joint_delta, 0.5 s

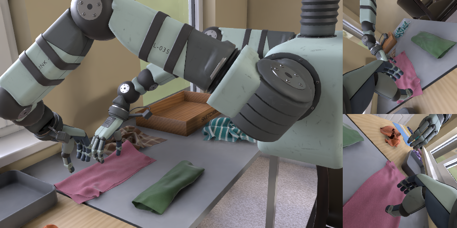R joints 101 -5 34 53 -7 -37 -70, 585 79 795, 2 4 -100, 12 99 5, 51, tips 12 8 104, 18 71 105, 3 71 105, -10 72 102. L joints 125 15 -23 82 -66 -34 -64, 512 246 867, 1 -6 -100, -16 99 -6, 39, tips 13 -14 104, 18 -65 105, 3 -66 105, -10 -67 102. Torso joints 643. Base. Camera -79 681 1223, 55 -77 -33, -82 -57 -4

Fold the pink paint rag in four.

R488483502470504492505501t500500500i500500500m500500500r500500500 L505505496502498497501501t500501500i500499500m500500500r500501500 B500500500
